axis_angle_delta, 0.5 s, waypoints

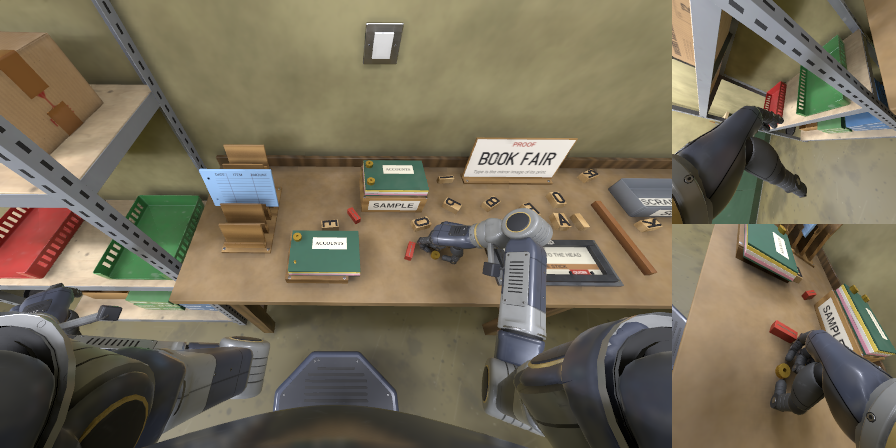R 419 -277 1, 0 0 -100, 51 86 0, 19, tips 16 23 106, 17 71 108, 6 44 74, -10 40 66, -21 39 60. L 227 543 85, -7 34 -94, -85 -51 -13, 96, tips 15 12 123, 21 -106 124, 4 -106 125, -13 -107 122, -28 -104 102. Base. Head 0 56. Camera 103 0 627, 56 0 -83, 0 -100 0

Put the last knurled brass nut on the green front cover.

right position: 0.0 0.0 0.0; gripper: 1.2; thumb: 0.1 0.5 0.0; index: 0.1 -0.7 0.0; middle: 0.1 0.0 0.0; ring: 0.0 0.0 0.0; little: 0.1 0.0 0.0
left position: 0.0 0.0 0.0
